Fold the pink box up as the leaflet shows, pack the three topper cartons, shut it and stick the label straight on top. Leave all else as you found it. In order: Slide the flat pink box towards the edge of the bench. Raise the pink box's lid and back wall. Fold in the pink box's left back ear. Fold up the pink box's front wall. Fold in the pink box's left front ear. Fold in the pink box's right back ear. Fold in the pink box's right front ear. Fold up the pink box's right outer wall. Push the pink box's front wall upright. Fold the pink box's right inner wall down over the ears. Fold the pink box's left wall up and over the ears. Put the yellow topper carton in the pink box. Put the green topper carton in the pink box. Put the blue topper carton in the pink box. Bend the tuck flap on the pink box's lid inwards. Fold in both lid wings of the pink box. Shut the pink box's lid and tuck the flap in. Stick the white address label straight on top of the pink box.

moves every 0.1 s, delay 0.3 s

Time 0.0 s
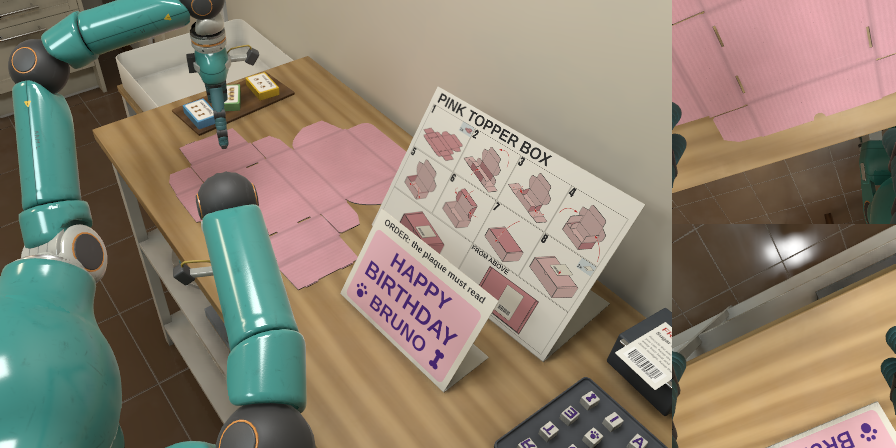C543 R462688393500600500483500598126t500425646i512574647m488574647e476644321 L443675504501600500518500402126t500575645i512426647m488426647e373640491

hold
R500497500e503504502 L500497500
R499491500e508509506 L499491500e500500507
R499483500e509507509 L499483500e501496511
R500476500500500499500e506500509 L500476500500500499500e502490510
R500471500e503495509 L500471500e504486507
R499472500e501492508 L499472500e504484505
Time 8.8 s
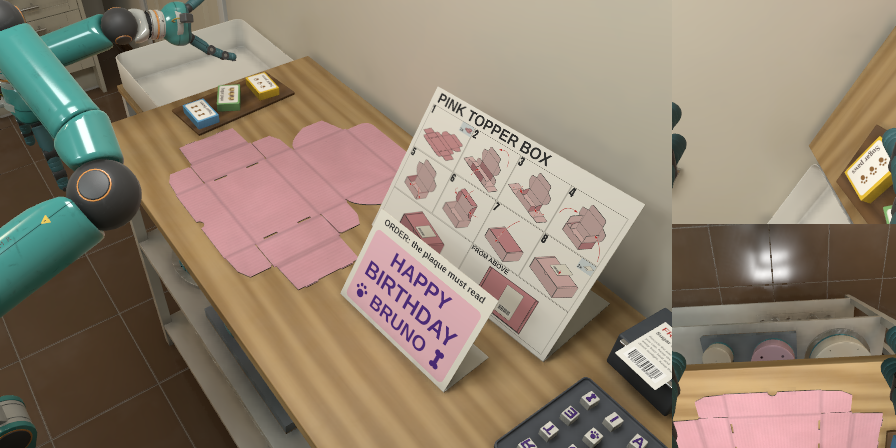C543 R378666463500600500446500584126t500425646i512574647m488574647e418641410 L438671586584525548507583444126t500575645i512426647m488426647e319676540

L506513478489496507500e515493493
L504512481492497507500e513495494
L504508484494498506500e511497494
L502506489496498504500e507495497
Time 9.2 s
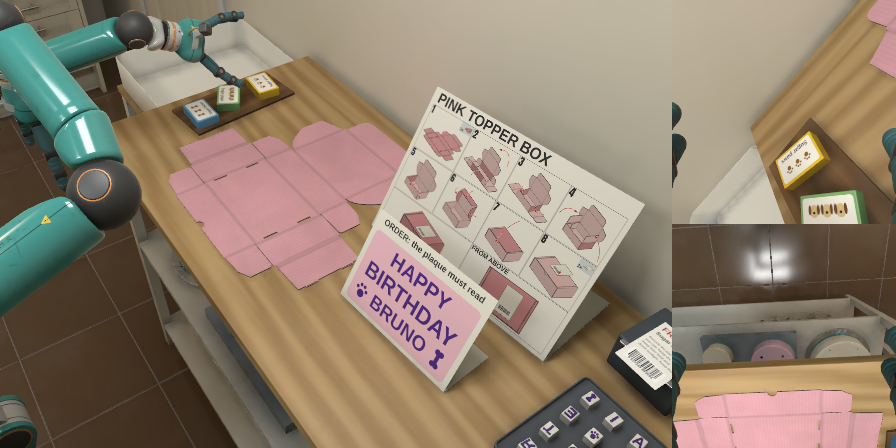C543 R378666463500600500446500584126t500425646i512574647m488574647e418641410 L443682574575549545501567426126t500575645i512426647m488426647e329673536

L501503493497498502500e504497498
L500501497
hold
hold
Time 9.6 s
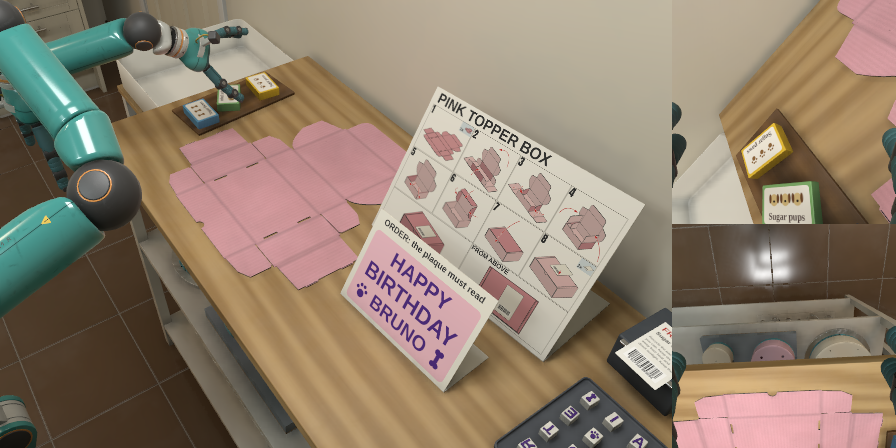C543 R378666463500600500446500584126t500425646i512574647m488574647e418641410 L444685568569557543499561421126t500575645i512426647m488426647e332672535

hold
R523502502505510503500e513494476 L501503501
R546503503510520507500e524490451 L503506502
R558504503512525508500e524491444 L505508502500500501500
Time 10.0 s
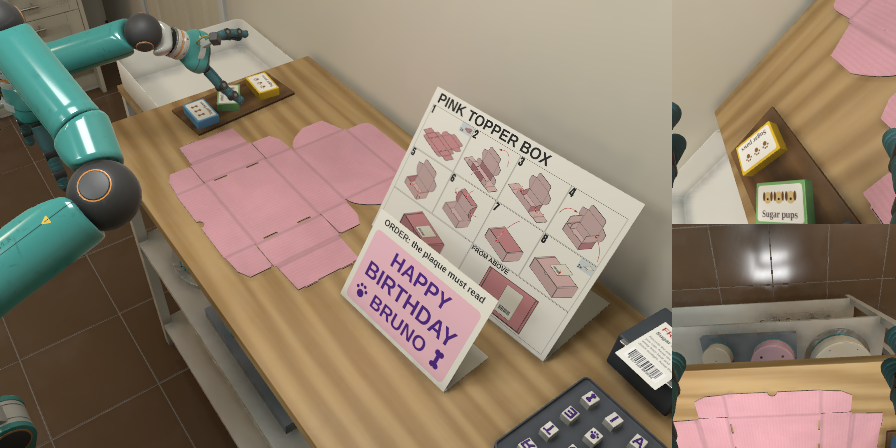C543 R378666463500600500446500584126t500425646i512574647m488574647e418641410 L444685567569558543499560420126t500575645i512426647m488426647e332672534

R556504503512524508500e519501454 L505508502
R554503504511524507500e516509461 L503505503
R555505504511524506500e513512467 L503508503
R555505504511524505500 L504509502
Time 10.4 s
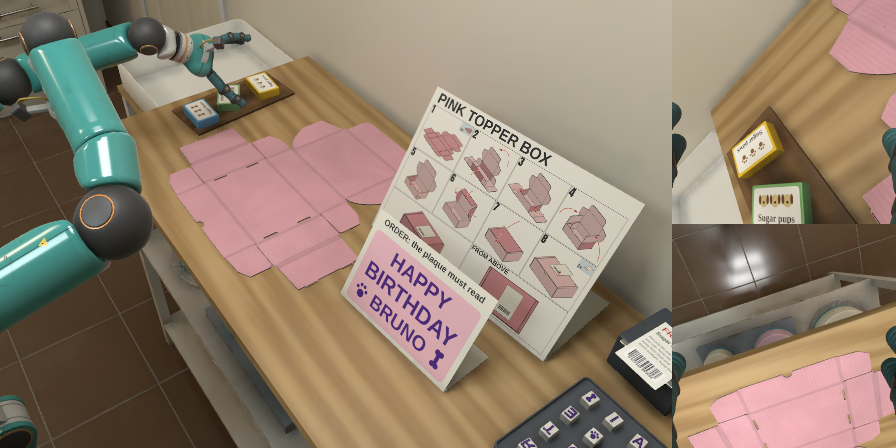C543 R397667464494599515472484595126t500425646i512574647m488574647e425638394 L446688568568559543498560420126t500575645i512426647m488426647e333673534

R554505504511524505500 L504508502
R554505504510523504500e508517482 L503506502
R553507505510523503500e507515484 L503508503
R553507505510523502500 L504508503
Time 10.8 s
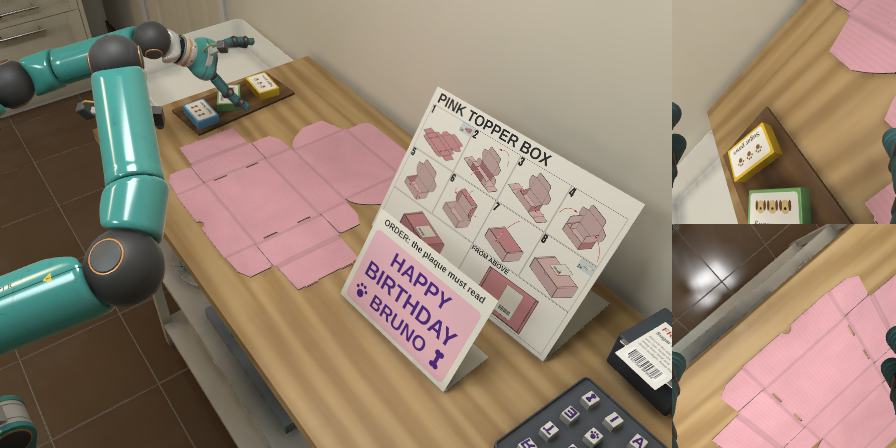C543 R423669466494593536513465593126t500425646i512574647m488574647e432644377 L447692569568559543498560420126t500575645i512426647m488426647e335674532

R554508504509523502500 L504508502
R553508504509522502500 L503506502
R552510505509521501500 L502508502
R552511505509521499500 L502509502
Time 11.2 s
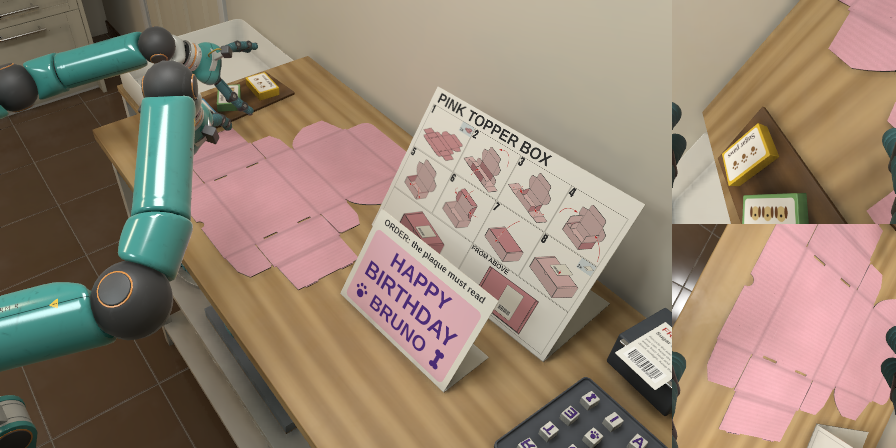C543 R446672467505587548544454577126t500425646i512574647m488574647e434650371 L449695570568559543498560420126t500575645i512426647m488426647e337675531

R551512505509521499500 L503508501
R552513505509520498500 L503508501
R552513506508519498500e500507506 L502508501
R552514506507519497500 L501508501
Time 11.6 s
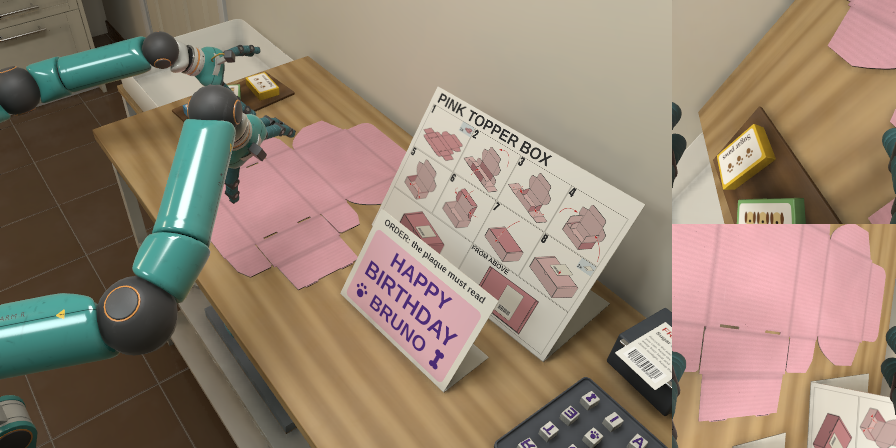C543 R469677469521580555565446553126t500425646i512574647m488574647e434655370 L450698571568559543498560420126t500575645i512426647m488426647e338677530

R551514506507519496500 L500508501
R550517505507518496500 L500510500499501500500
R550520505507517495500 L500509500
R547526506506516494500 L501509500500500500500
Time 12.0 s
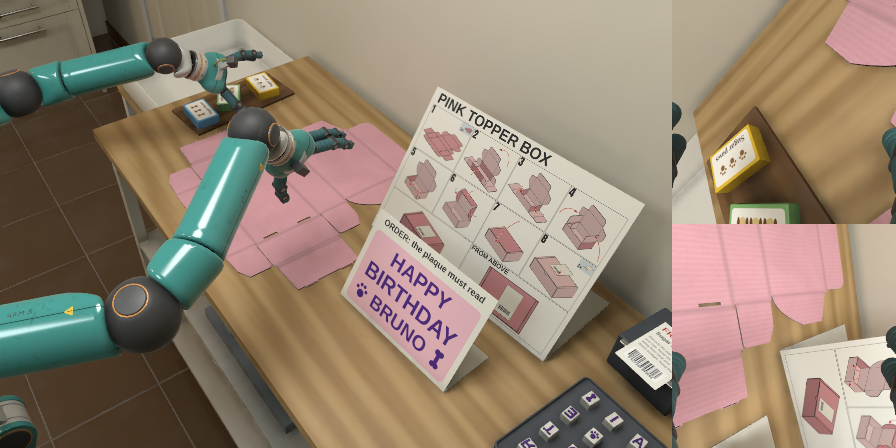C543 R492682470540573555574439528126t500425646i512574647m488574647e435658375 L451702571568559543498560420126t500575645i512426647m488426647e338678530

R541532506506515494500 L500508500
R527541504505515494500 L500509500
R514546502504513494500e498522506 L500508500
R504532502503508495500 L500505500
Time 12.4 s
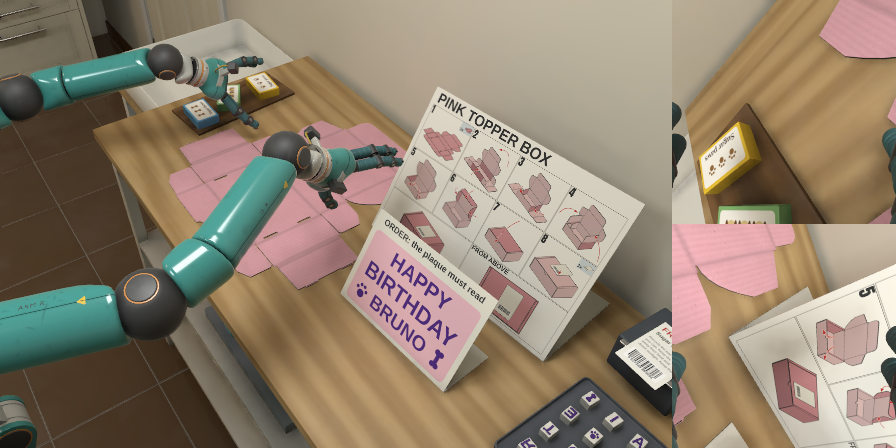C543 R511691472556566551574433507126t500425646i512574647m488574647e434663382 L451705571568559543498560420126t500575645i512426647m488426647e338679529

R500511501
hold
hold
R500501500 L500501500
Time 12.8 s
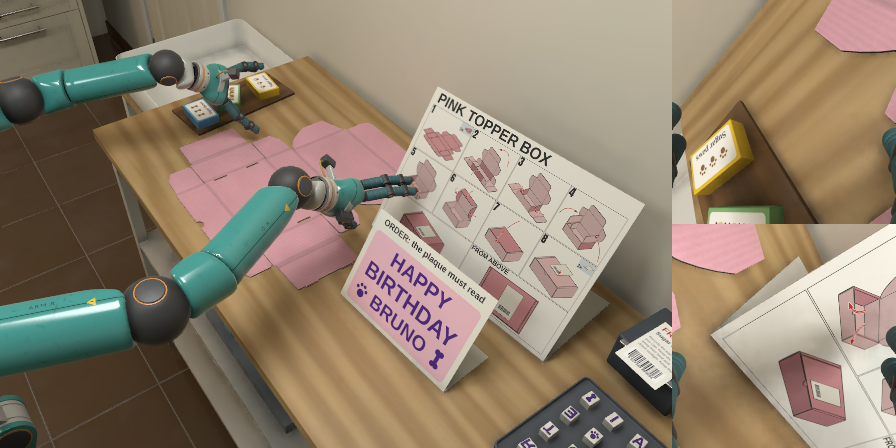C543 R516706472568558545568427492126t500425646i512574647m488574647e433671386 L451708571569559543498560420126t500575645i512426647m488426647e338681529

R498506499 L497504498
R496511498 L495508497
R495513498 L493509497
R496513498 L494509496
R497509499 L496507497
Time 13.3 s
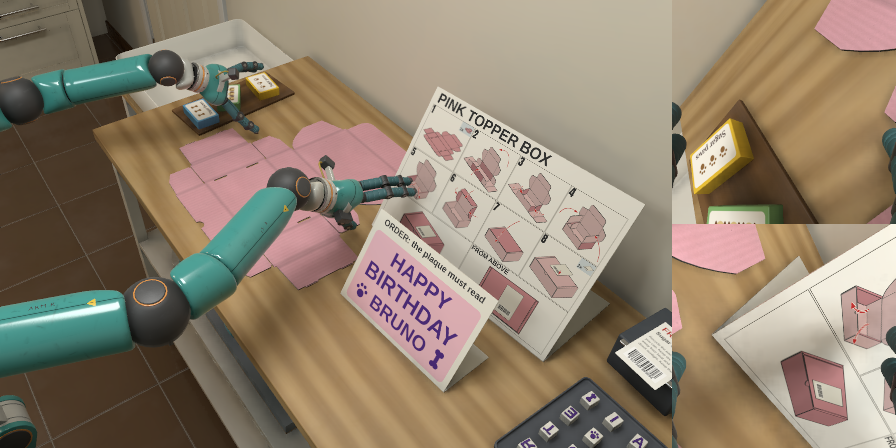C543 R516707472568559545568427492126t500425646i512574647m488574647e433672385 L450709571568559543498560420126t500575645i512426647m488426647e337681530

R499508499 L499505499
R501506500t500496499 L501505501
Rt500495498 L501506501
R501505500t500494498
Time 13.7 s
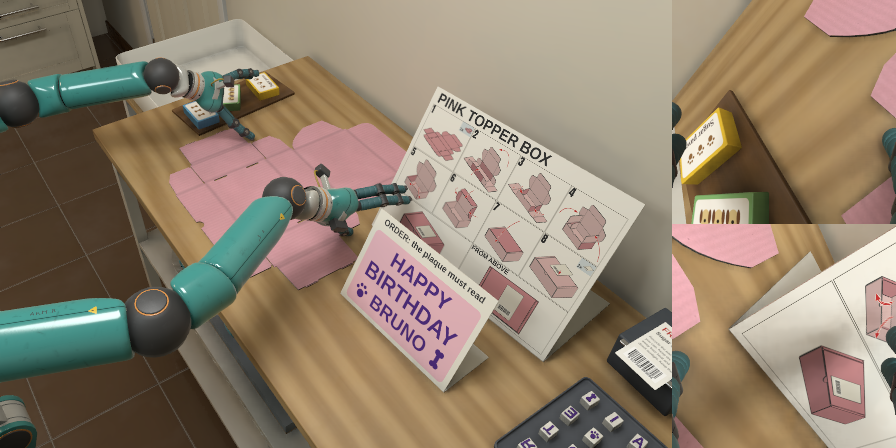C543 R514710471568558545568427492126t500428647i512574647m488574647e433674383 L448712569569559543498560420126t500575646i512426647m488426647e334684531

Rt500493497
Lt500502499
Rt500492496
Rt500491496 L501505501
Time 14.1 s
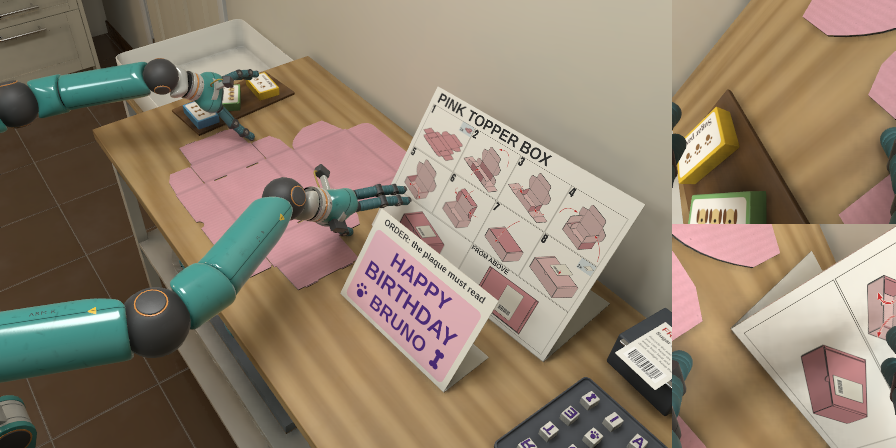C543 R514710471567559545569428492126t500429647i512574647m488574647e433674383 L448712569569559542498559419126t500574646i512426647m488426647e334684531

R497505499t500491496 L498505498t500503499
R492505497t500490496 L495506494
R486505494 L491505490502501501500
R483506491499499501500t500489495 L486505487501502502500t500507497
R478506486499498502500t500489495 L480505485501502502500t500508497
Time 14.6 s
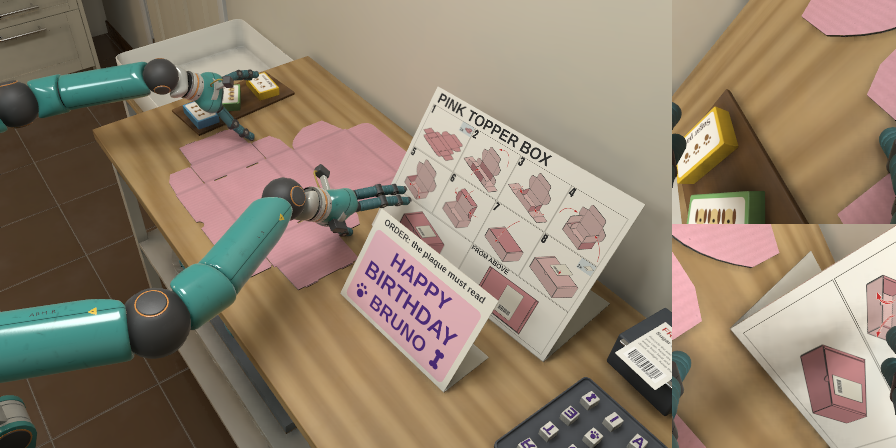C543 R514710471568558545568427491126t500428647i512574647m488574647e434674383 L447712569569559542498559419126t500572646i512426647m488426647e334685531

R475507482499498502500 L475505482501503502500t500509496
R473507480499498502500t500489495 L472506481500503502500t500510496
R473507480e501497470 L472506481500503502500t500510496e472501511
R472507480499498502500t500489495 L473506481501503503500t500510496e473499510
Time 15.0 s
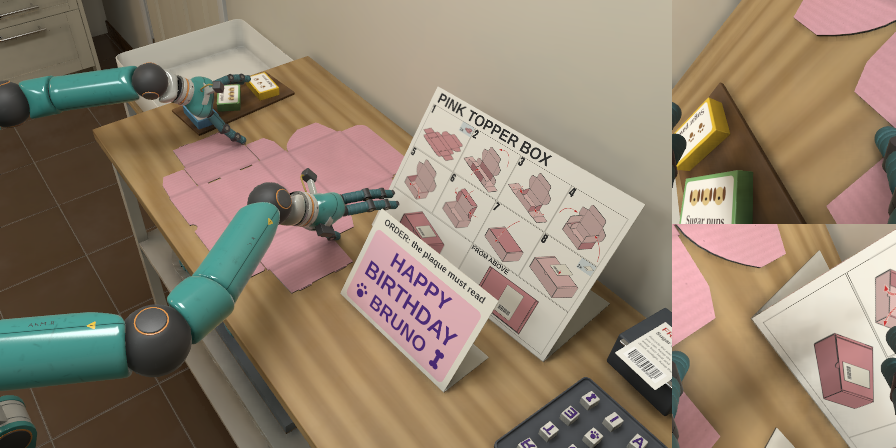C543 R507710468567559546569428492126t500427646i512574647m488574647e435674374 L442712564569559541497560420126t500571647i512426647m488426647e327687535

R472508480t500489495 L473507480501503503500t500510496e474499509
R472508480499498502500 L473507480500503503500
R473508480499498502500t500489494 L472507481500503503500t500510495
R473508480499498502500 L472507481501504503500t500510495
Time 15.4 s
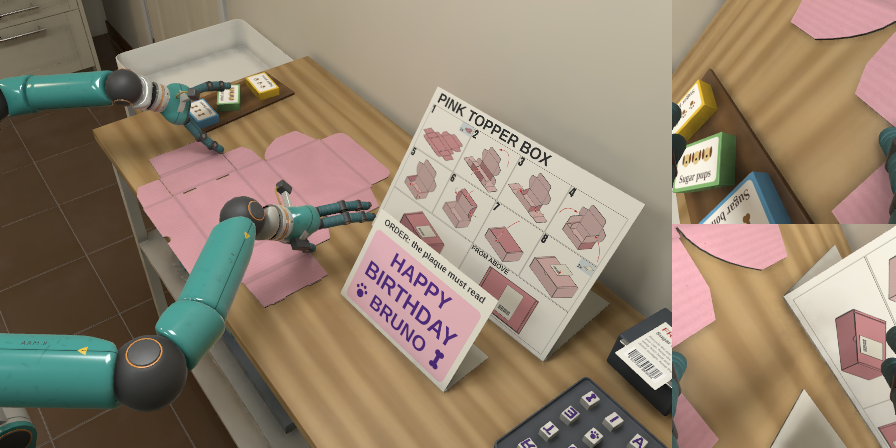C543 R495710460564559548571430493126t500425646i512574647m488574647e435673361 L430712556571559539494560420126t500573646i512426647m488426647e315687540

R473508481499498502500 L473507480501504503500t500510495
R477508483 L477508483t500510495
R482508487498499501500e497495487 L482508487501502502500
R489508492498499501500 L489508493501502502500
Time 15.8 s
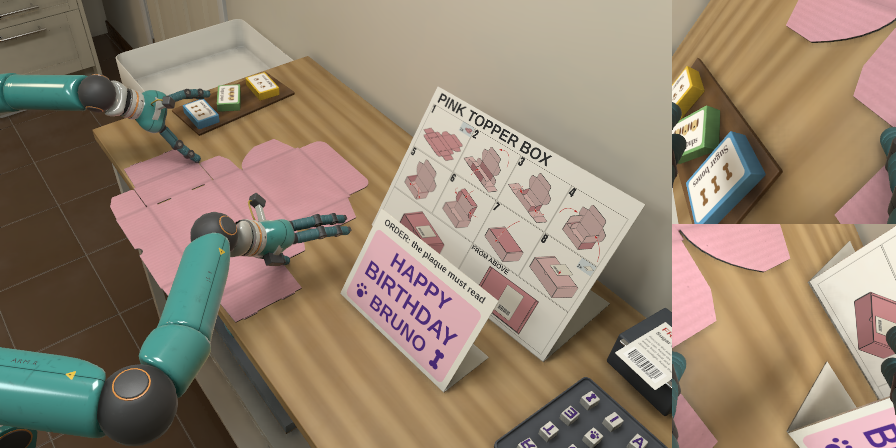C543 R483710453562560551573432493126t500425645i512574647m488574647e434672350 L419712549572560536490559420126t500574646i512426647m488426647e305687543

Lt500511495
Rt500490496
L499507499t500511495
R500506499t500500499i500496500m500496500 L499506499t500502497i500504500m500504500
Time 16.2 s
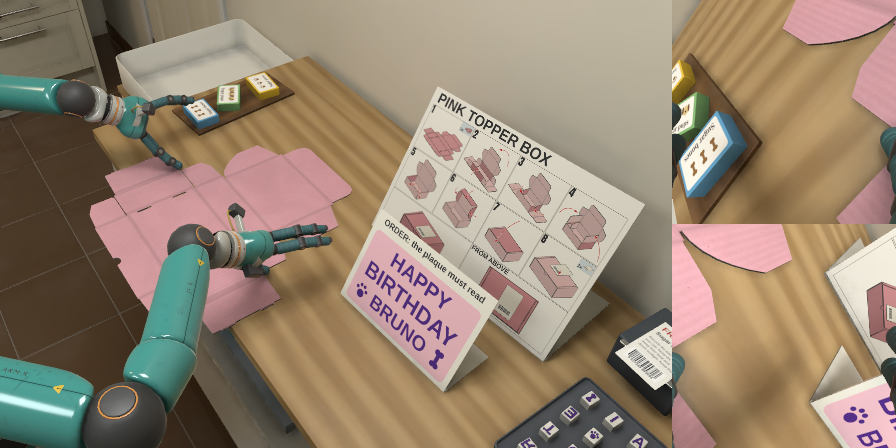C543 R476711447560561552574433494126t500425645i512574647m488574647e432670344 L412712543572560534488559420126t500574646i512426647m488426647e298686544

R501499499t500510499i500488500m500488500 L500501501t500490499i500512500m500512500
R501492499499500500500t500511500 L500495502500500502500t500489500i500512500m500512500
R487486500501502503500t500511500i500489499m500489499 L502489502492497501500t500488501i500511500m500511500
R467487500502504507500t500509500i500490499m500490499 L504487500482493501500t500491500i500511499m500511499
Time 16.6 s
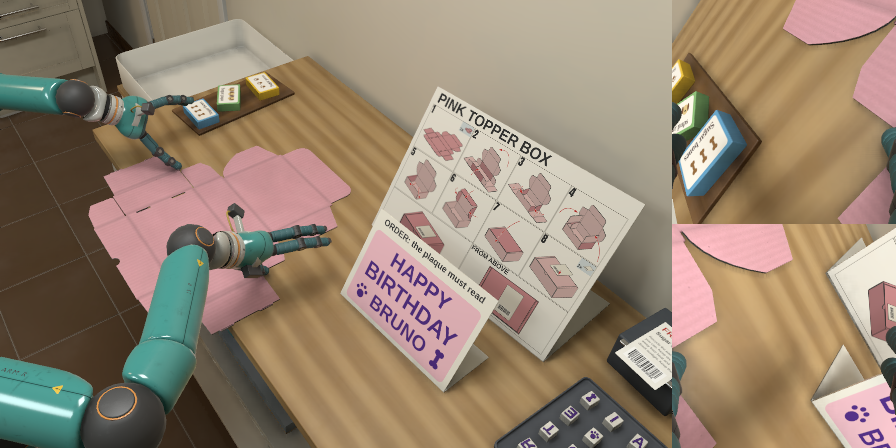C543 R476711447560562552574433494126t500425646i512573647m488573647e432670344 L412712543572560534488559420126t500574646i512427647m488427647e298686544

R457492500503505509500t500507500i500489500m500489500 L505490497474489501500t500493500i500511500m500511500e512494499
R455495501503505510500t500506500i500495500m500495500 L506492496470487500500t500494500i500504500m500504500e512495499
R453499503503506511500t500506500i500495500m500495500 L506494495467486500500t500494500i500504500m500504500e512500498
R453502505503506511500t500502500i500499500m500499500 L506495496466487500500t500499500
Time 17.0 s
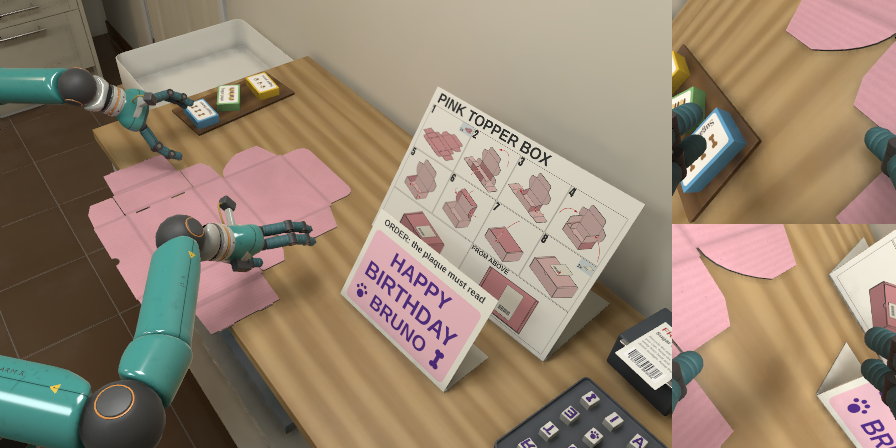C543 R469707447558564551578437491103t500438646i512558647m488558647e432668343 L412709544569566529491548413103t500562646i512441647m488441647e300684544

R454502506504506511500t500504501i500492500m500492500 L510494498466488499500t500493501i500511500m500511500
R455503506504505511500t500500499i500499500m500499500e503504518 L515495501467489497500t500497500i500501500m500501500
R454504506503505511500t500504500i500496500m500496500e504504520 L522496504467490494500t500495500i500504500m500504500
R454505507503506511500i500502500m500502500 L526497507466491492500t500499499i500496500m500496500
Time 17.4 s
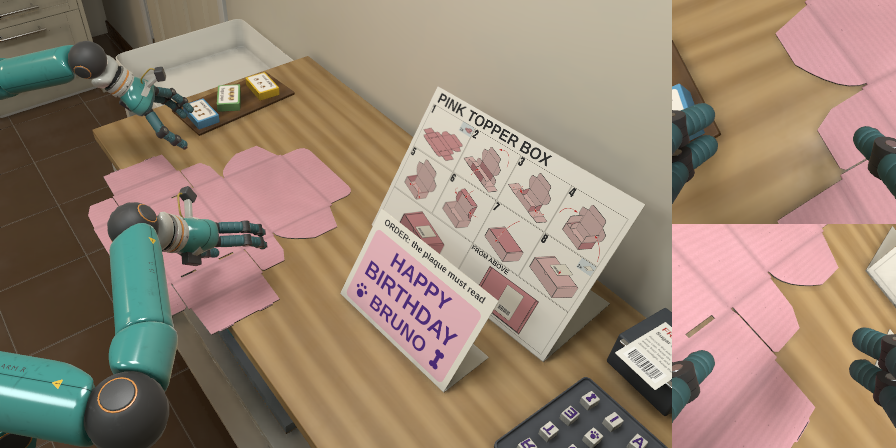C543 R449705449552570550585451481089t500445646i512552646m488552646e433669347 L415706541565576507509502400090t500555646i512448647m488448647e305684543

R455506508503506511500t500502500i500502500m500502500 L528497509467491491500
R455507508503505511500 L528498508467491490500
R455510508503505511500 L520503506468490491500
R457513509504506511500 L510508503470490494500
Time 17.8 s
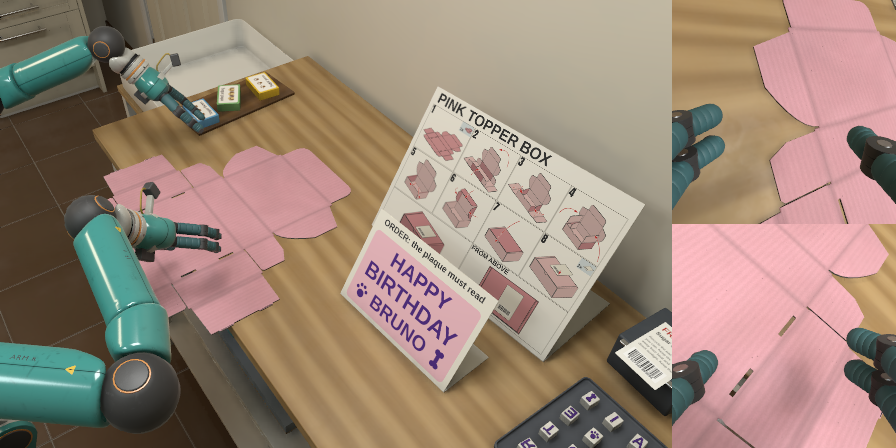C543 R427707452544575550590468469083t500448646i512549647m488549647e435673359 L425703542571566477522447418082t500551646i512452647m488452647e315690539

R460519512504506510500e495521532 L504510502470490495500
R466522512503505510500e492522529 L504510501472491495500
R480515508502503506500e495515517 L503507501483494497500
R493506503 L501503500
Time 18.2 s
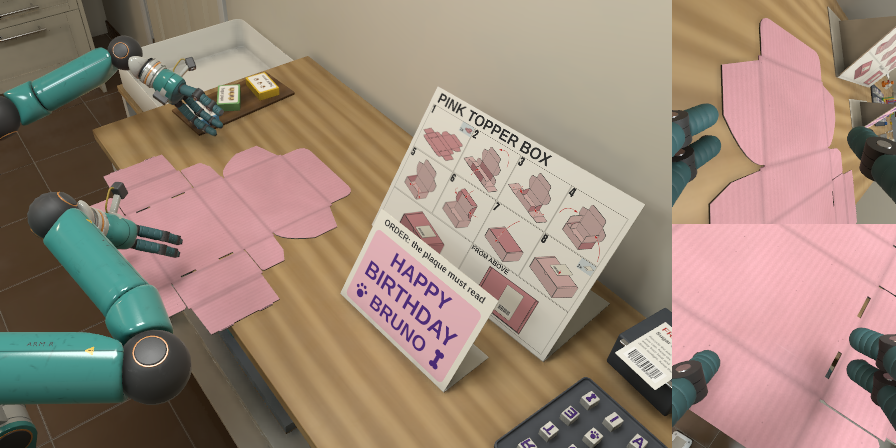C543 R410711456537578551591483461084t500448646i512550647m488550647e435678369 L432704543581546463524417450085t500551645i512450647m488450647e319697536

hold
hold
R501507500500500501500 L502504500499499500500
R501514501501501500500 L504507501498499500500
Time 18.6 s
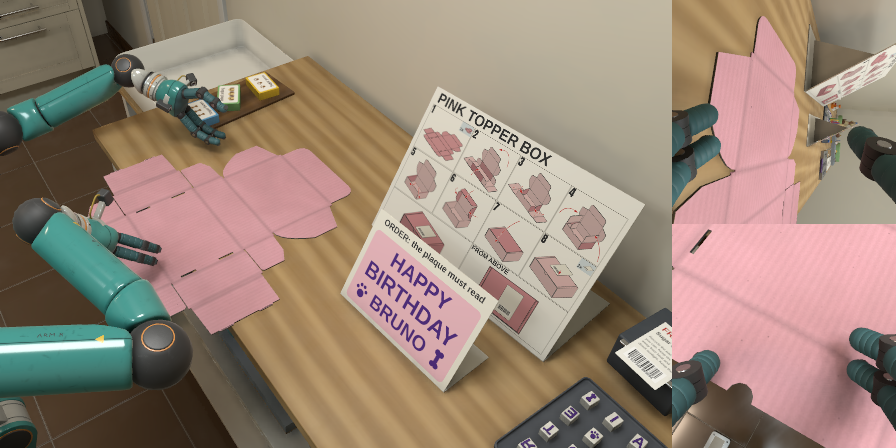C543 R401717460532579552590492456084t500448646i512550647m488550647e433684377 L433706544586532460524406476085t500551645i512450647m488450647e318703533

R501514500503501496500 L505509500497499500500
R499511500505500493500e495518498 L505507500497499500500
R498510499506499491500e492527497 L503505500
R498510499506500491500e491529497
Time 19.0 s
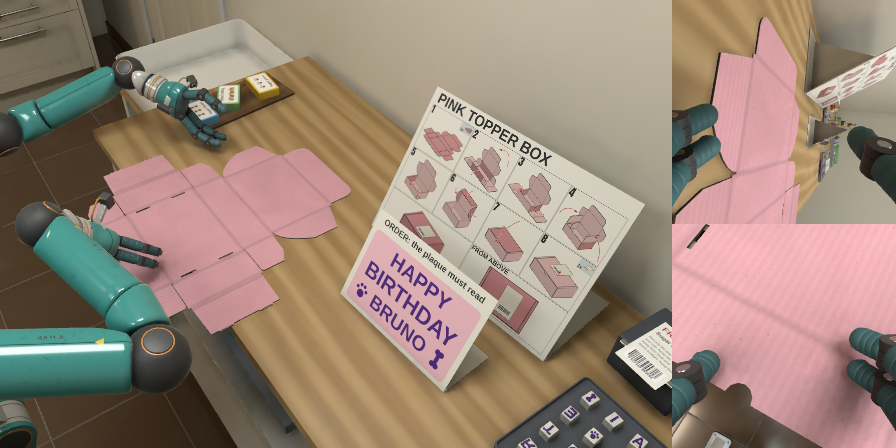C543 R401720460532579552589492456084t500448646i512550647m488550647e433687377 L434708544586531460524406478085t500551645i512450647m488450647e319704532

R499507499504500494500e494519498 L500501500
L503500499
L517500493
L532500485
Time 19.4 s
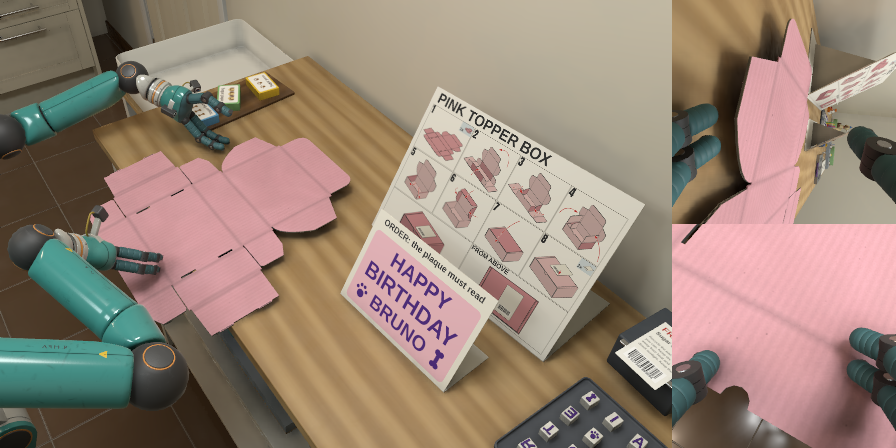C543 R400724460541570558588485455085t500448646i512550647m488550646e430696376 L435710544587530460524405481085t500551645i512450647m488450647e320704531

L540500481
R501500500 L537500483
R501495501498500504500e499501500 L523500489
R503490502495500507500e501497501
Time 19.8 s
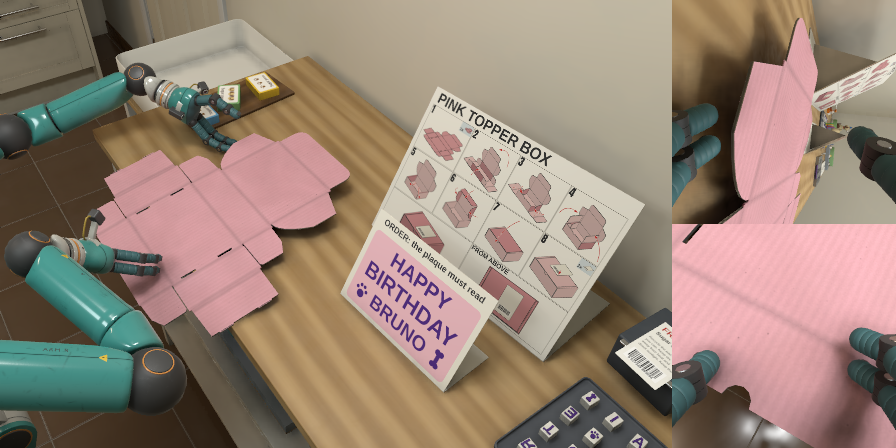C543 R400725460543568559588484455085t500448646i512550647m488551646e429698376 L442710541586530460524405481085t500551645i512449647m488449647e326703529

R503487502494500509500
R504486503495501508500
R510489507503503502500
R518491512511505495500
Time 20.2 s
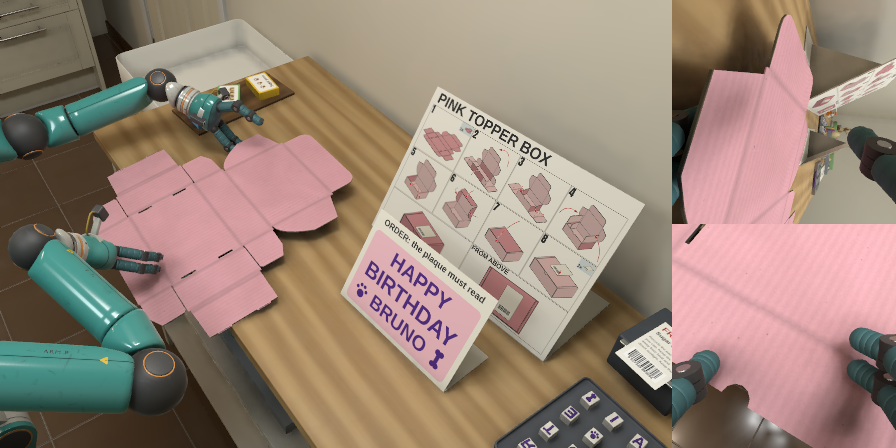C543 R401722460538574556589488456085t500448646i512550647m488550646e430696376 L452710535586531460525405481085t500551645i512449647m488449647e336699524

R523494515516506490500
R525496517518507488500e491526490 Lm500501500
R526500518519507486500e483540489
R525504517518507486500e478545488
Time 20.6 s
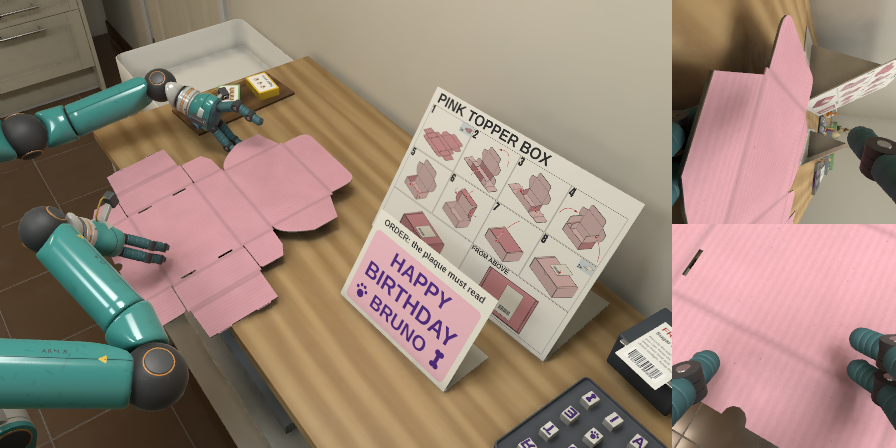C543 R405718463539572558587492452085t500448646i512550647m488550646e430696375 L452710535586530460525405481085t500551645i512449647m488449647e336699524

R520508513515506489500e478539489
R513510509510504492500e481532490
R507511505505501495500e485523492
R503511502502500498500e489516493
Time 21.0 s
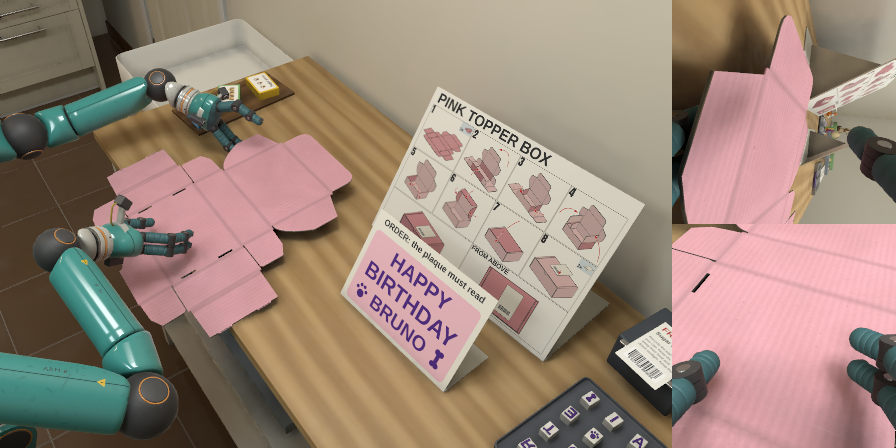C543 R417717470557546568580489441085t500448646i512550647m488550646e424710371 L452710536586530460524405480084t500551645i512449647m488449647e336699524

R501511501
R500510500
hold
hold
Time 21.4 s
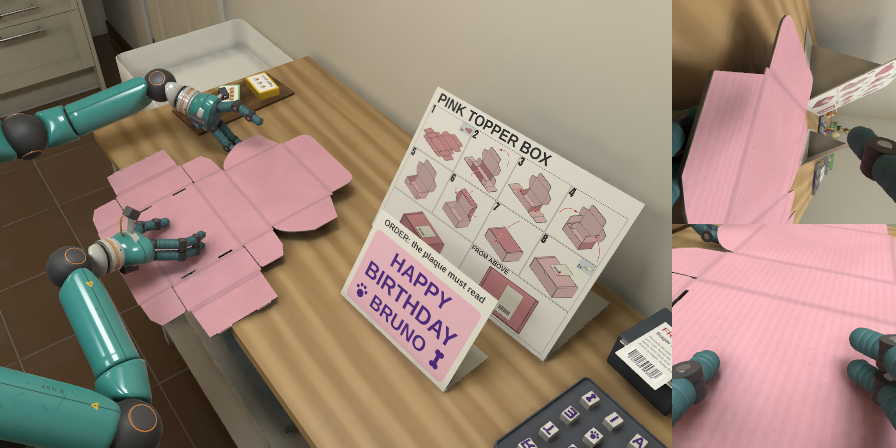C543 R421721473562535570577489437085t500448646i512550647m488550646e417721368 L452710535586531460525405481084t500551645i512449647m488449647e336700524

hold
R500506500499500501500
hold
hold
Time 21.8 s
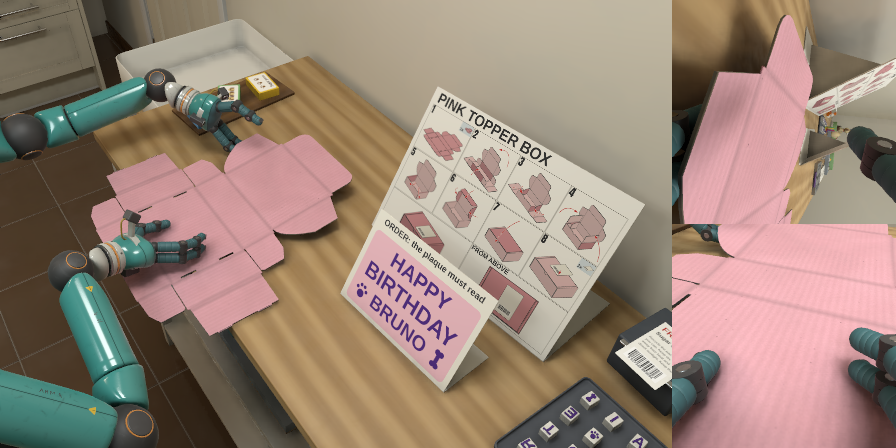C543 R421722473562534571577489437085t500449646i512550647m488551646e416721367 L452710535586530460524405481085t500551645i512449647m488449647e336700524

R500511499m500499501 L496484490510505497500
R500515499m500498501e492509496 L491468480519511493500
Rt500499500 L488463474523515492500
Rt500498500 L488467471523518493500
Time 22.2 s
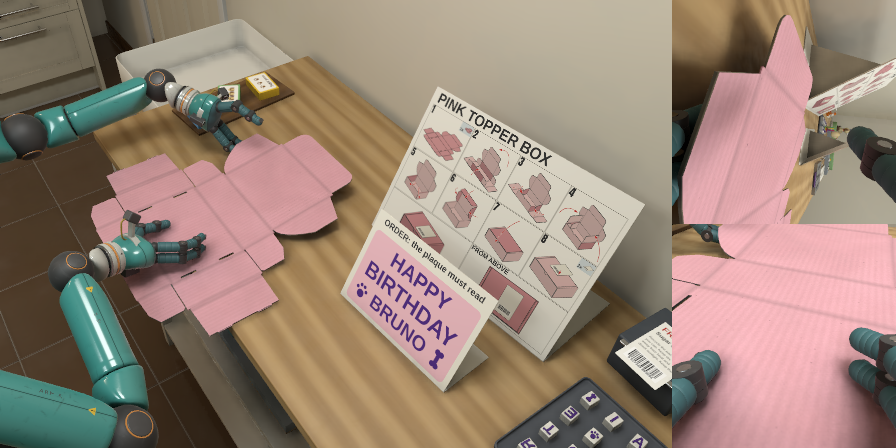C543 R421722473562533571577489437084t500449646i512550647m488552646e416722367 L451708534586531459522406475085t500551645i512449647m488449646e335700525

R501514499 L485469470523520492500m500505501
Rt500497500m500496500 L481472470522521491500m500507501e494488509
L477476471521522490500m500508501
L474479472520523490500m500510501
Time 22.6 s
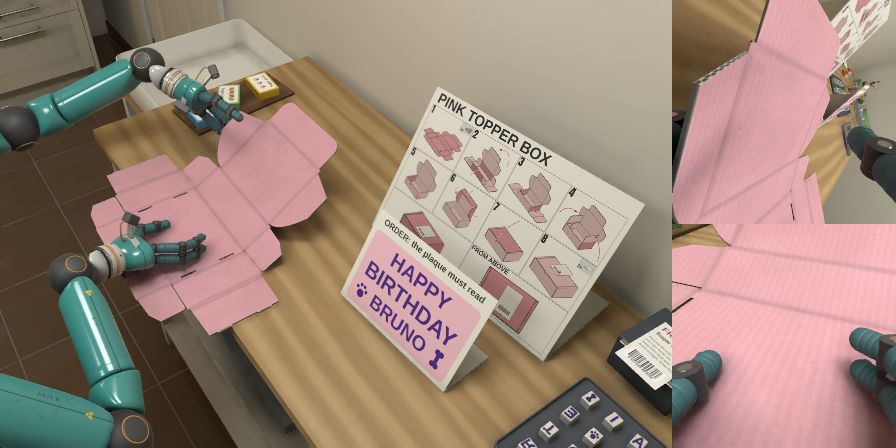C543 R421723473563532571577490437084t500450646i512550647m488552647e414724366 L445693523579536450500419441087t500551645i512449647m488444646e331696529

L471484473518523488500m500511501
R500514499t500496500m500495501 L468489474516524486500m500512501
L465495476515525484500i500501500m500512501
L464499478514524483500m500511501
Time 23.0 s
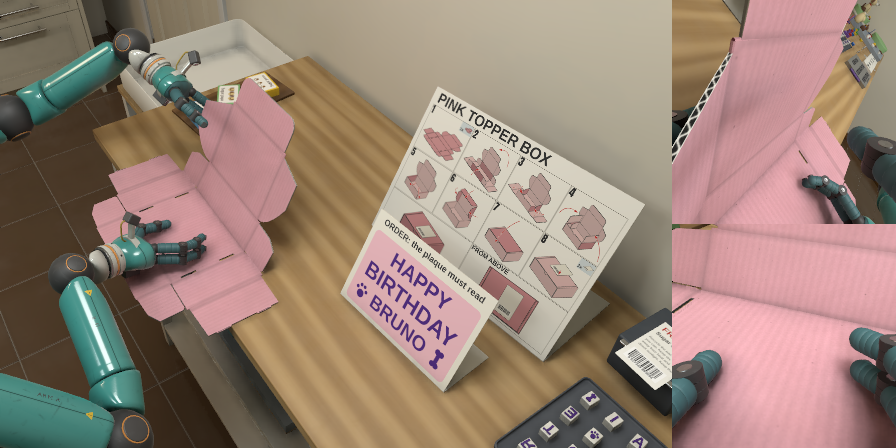C543 R421723473563532571577490436084t500450646i512550647m488552646e414724366 L434685513569541440472439426087t500551645i512449647m488445646e329693532

Rt500496499m500495501 L463504479514521483500
Rm500495501 L462508480514518483500
L462514481514515482500m500504500
Rm500495501 L464518481514513481500m500503500
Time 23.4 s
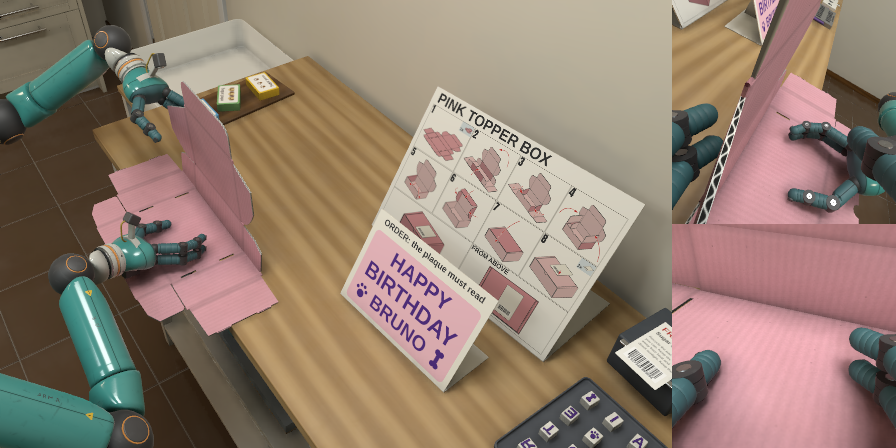C543 R421723473563531571576490436085t500449646i512550647m488551646e414724366 L416684502556540427432472432083t500551645i512450647m488453647e321698534

L467521483513511482500m500502500
L472521486511509484500m500501500
L478521489509508487500m500500501
Rt500497500 L483519491508507490500m500499500
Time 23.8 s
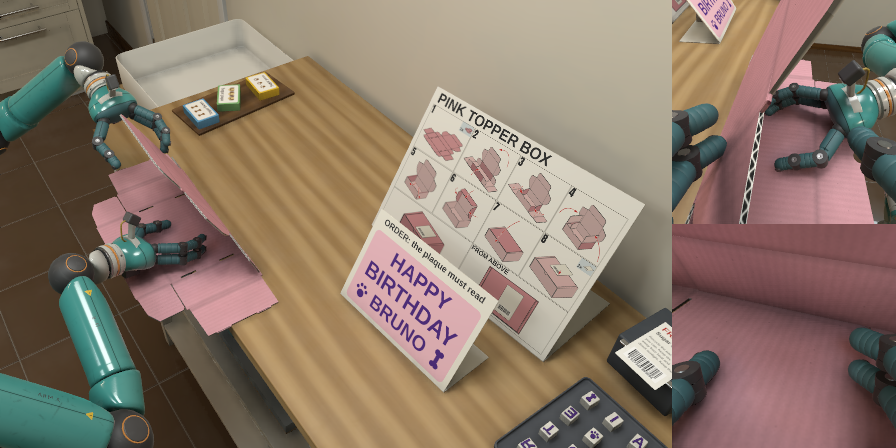C543 R421723473564531570576490436085t500448645i512550647m488551646e414724367 L400690494553541426417506444083t500551645i512450647m488454647e308708534

Rm500494501 L486519492506506492500
L487518493505504493500m500500499
L492512496503502496500
L500502500499500501500
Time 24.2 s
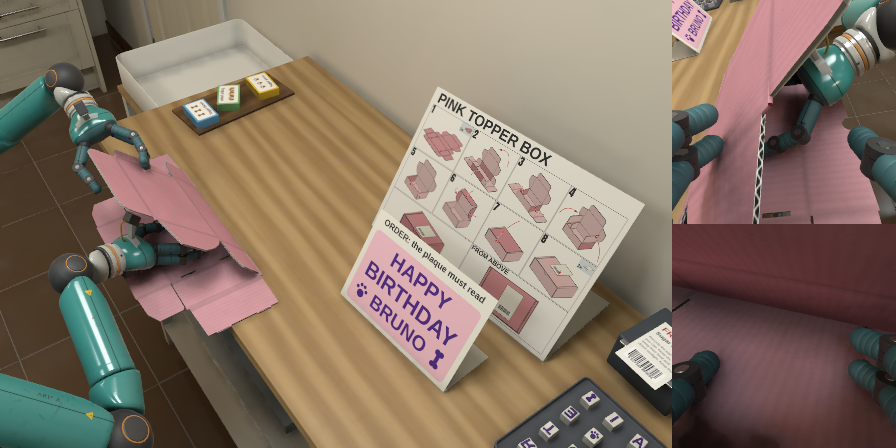C543 R421723473564532570576490436085t500448645i512550647m488551646e414724367 L392698490553541426415526454084t500551645i512450647m488451647e300714532

L516486509490496509500
L530472518481491515500
Rt500497501m500494501 L538471526480489519500
L541478531483489520500
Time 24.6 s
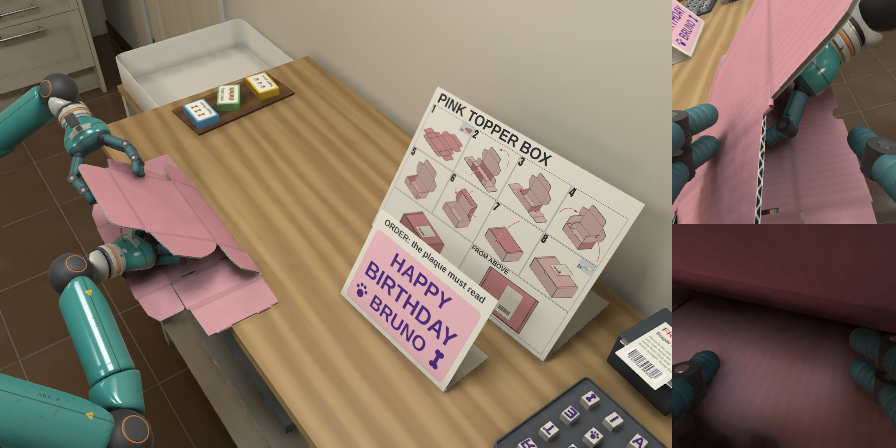C543 R421723473564531570576490436085t500448645i512550647m488551647e414724367 L390701489553540425415529455085t500551645i512450647m488449646e296718530

L541488535484486519500
L540497537484482519500
L533510540484480518500m500500501
Rt500496499 L526521540486480517500
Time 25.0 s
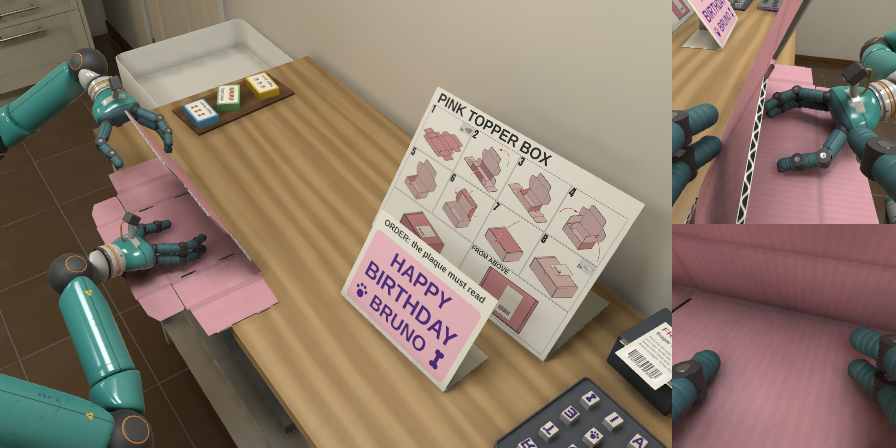C543 R421722473563531571576490436085t500448646i512550647m488551647e414724366 L409689502556534424423487438084t500551645i512450647m488450646e313706533

L516530529493485512500m500499500
L508533517500491507500
L502535510505496505500
L500535507507498504500
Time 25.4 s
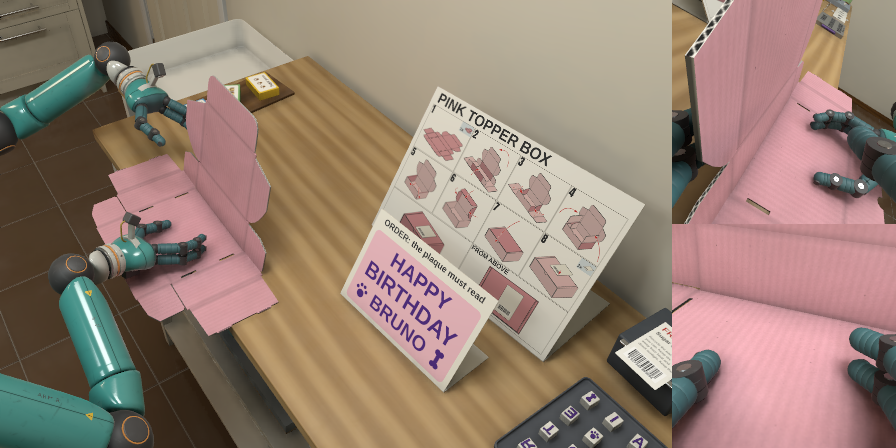C543 R421723473563531571576490436085t500448646i512550647m488551647e414724366 L420696517566535433447458426084t500551645i512450647m488450647e316704533

L497530505506499503500
L493524503506500502500
L484508498505503500500e483501505
L475495492504506498500
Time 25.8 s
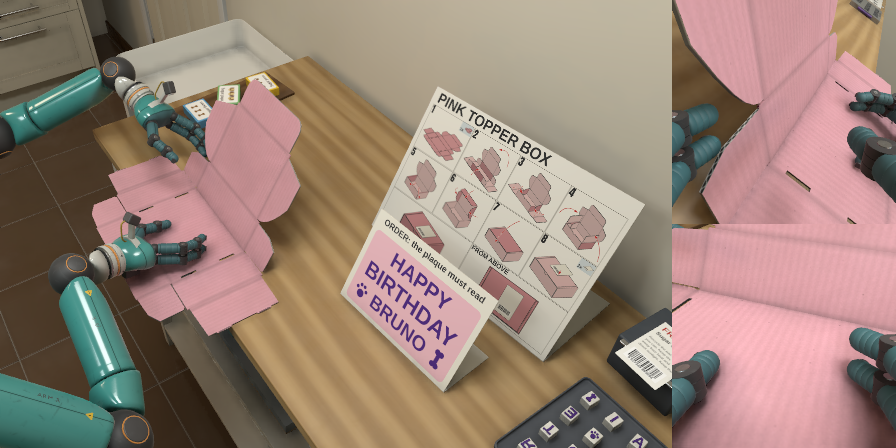C543 R421723473563531571576490436085t500448646i512550647m488550647e414724367 L420709520566544439453461421084t500551645i512450647m488450647e315706533

Rm500494500 L473488486504507497500
L476489480505508497500
L485490475506508497500i500501500
L495491471506507497500
